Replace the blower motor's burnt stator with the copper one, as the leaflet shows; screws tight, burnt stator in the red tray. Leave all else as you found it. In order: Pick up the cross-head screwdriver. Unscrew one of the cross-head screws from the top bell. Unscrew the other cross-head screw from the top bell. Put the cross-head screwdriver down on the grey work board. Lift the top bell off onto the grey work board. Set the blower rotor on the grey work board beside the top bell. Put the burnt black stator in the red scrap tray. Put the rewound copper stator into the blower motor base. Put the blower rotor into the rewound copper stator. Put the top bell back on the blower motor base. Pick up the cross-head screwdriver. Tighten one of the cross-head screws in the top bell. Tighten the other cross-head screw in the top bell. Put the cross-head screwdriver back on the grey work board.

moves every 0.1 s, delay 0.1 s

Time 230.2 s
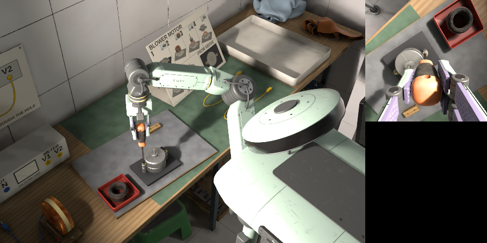C544 R466763510498600495400498498031e550734530

R499502500500556500500e503501501
R499502500500556500500e501501501
R500502500500557500500e501500500
R500502500500556500500e499502501
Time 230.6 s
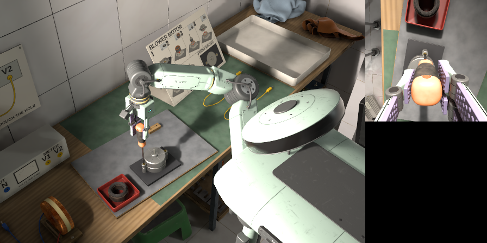C544 R466763510495600498428498570031e552733529

R500502500500555500500e497503502
R499502501500556500500e498498499
R500502501500557500500e497497498
R500502500500555500500e496500500
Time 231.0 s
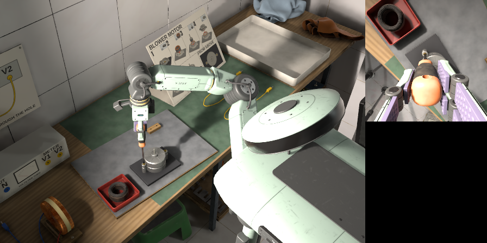C544 R466763510495600502501498600031e551733529

R500502500500556500500e496497498
R500502501499557500500e495498498
R500502501499557500500e496496497
R500502500500552500500e495498499
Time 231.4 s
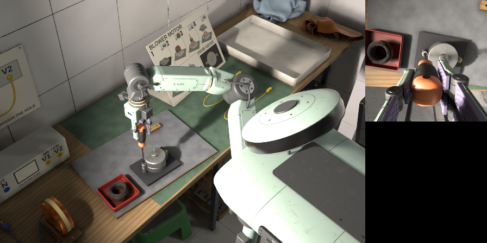C544 R466763510498600505572498569031e550732528

R500502500500534500500
hold
hold
hold
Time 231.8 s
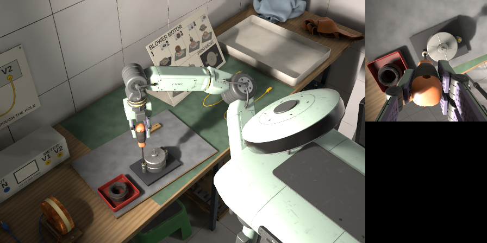C544 R466763510500600506596498528031e549731528

R499498500499496499500
R498495501500488499500
R493493504500475499500
R486495509501463498500
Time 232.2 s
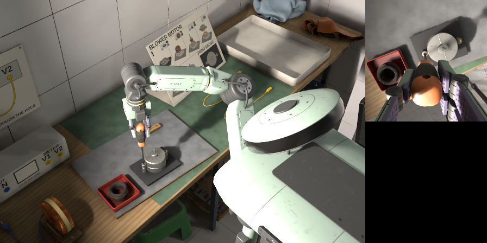C544 R465763511501600505594498535031e548732528

R478499518502458496500
R475503527503456494500
R480509532503457492500
R486514535503456491506e483509501
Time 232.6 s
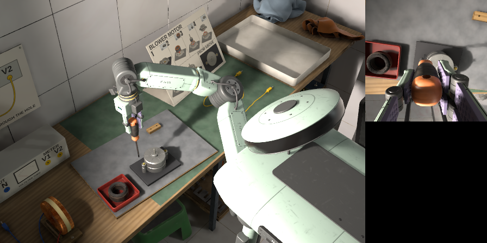C544 R458762518503600508560492580031e537737530

R491518534502457490500e491503499
R494521532501458489500e492504500
R495525528500458487500e490507500
R494528524500457485500e488506499
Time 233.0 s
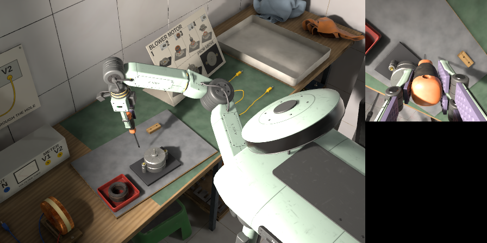C544 R453769531511599513501486599031e531740530

R492526512499458484500e484503496
R491522501498461484500e482500494
R491517495498475489500e485500494
R491510493499491496500e490501496
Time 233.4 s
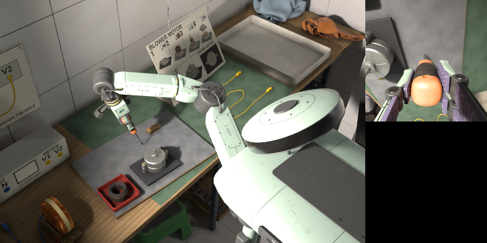C544 R450780537523595521442496582031e524742529

R489509490e490503497
R485512487499500502500e488507499
R482517485498500502500
R481520485497500503500
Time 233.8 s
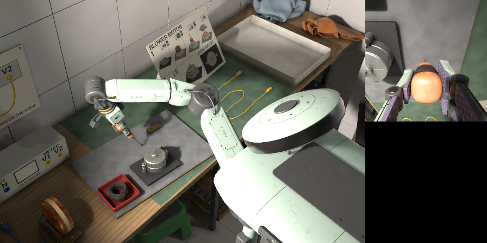C544 R445784533524594522436498576031e519743527

R481523485497500505500
R482525486496500507500
R484527487494500507500
R486528488493500508500
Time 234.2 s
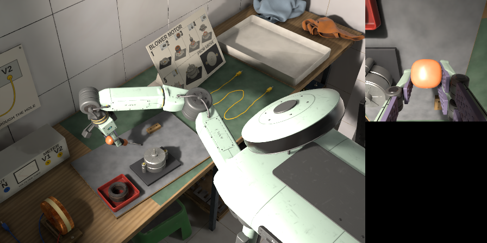C544 R437793527519596519436498577031e514748527

R489529491493500509500
R491529492493500510500
R493527494492500509500
R495526496492500509500
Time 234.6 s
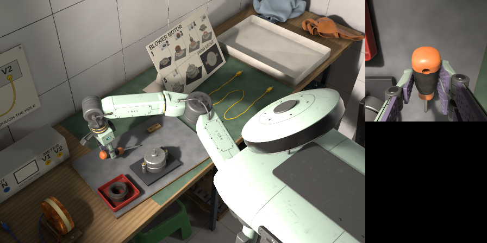C544 R433804523508599510436498577031e516756531

R497521498494500508500
R499516499495500506500
R500510500496500504500
R500506500497500503500
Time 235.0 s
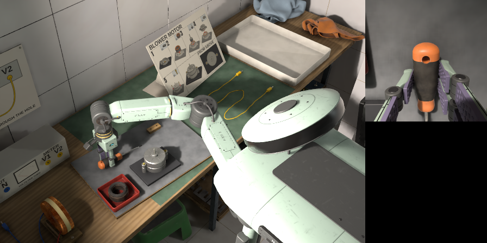C544 R431814521498600501436498577031e521763535

hold
hold
hold
R500502500500500500520
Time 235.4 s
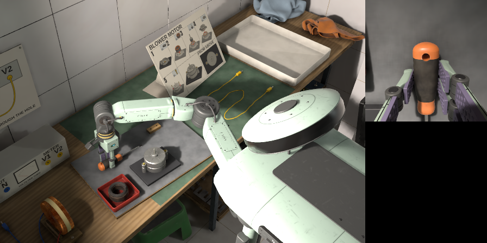C544 R431815521495600499436498577031e523765536

hold
hold
hold
hold
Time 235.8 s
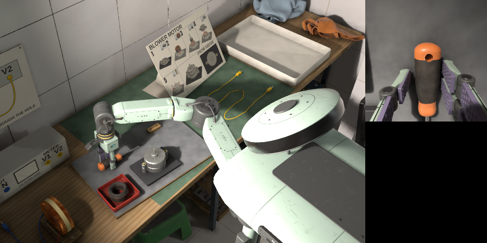C544 R431815521495600499436498577046e523765536

hold
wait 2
R500494500
R500487500
R500476500500500501500
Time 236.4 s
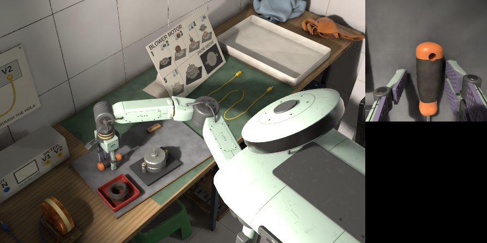C544 R431815521495600499436498577051e523765536

R501469499501500502510
R504464498503500504500
R507464496504500507521
R510466494505500510500
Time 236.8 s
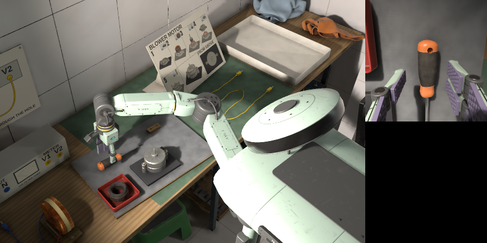C544 R432803521492600501436494577058e524759535

R511468494507500512520
R511468493507500513500
R511468493507500512521
R511469494506500512500
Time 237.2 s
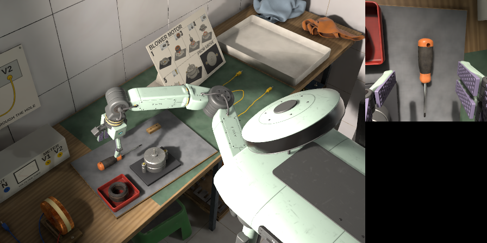C544 R436788518475596510438476575084e535752536

R511471494506500511508e522494501
R508478496505500508500
R505485497503500506500
hold
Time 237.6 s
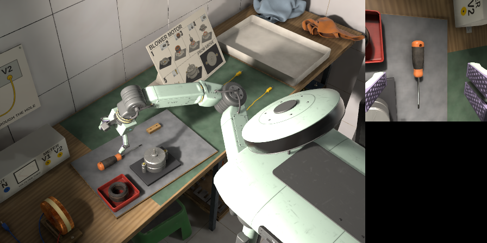C544 R440777516461590519444460572101e544749536

R501499500
R500500500
hold
hold
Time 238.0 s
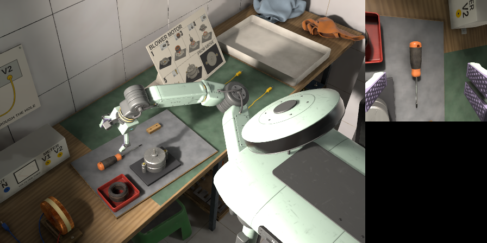C544 R441775516459589519444459572101e546749536

hold
hold
hold
hold
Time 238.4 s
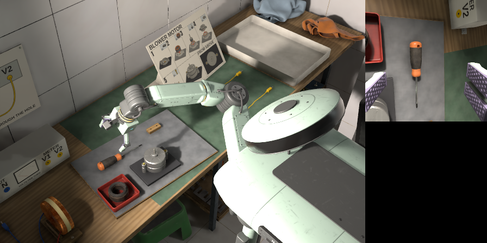C544 R441775516459589519444459572101e546749536

hold
hold
hold
hold
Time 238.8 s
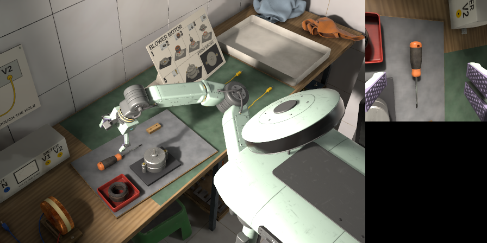C544 R441775516459589519444459572101e546749536

done
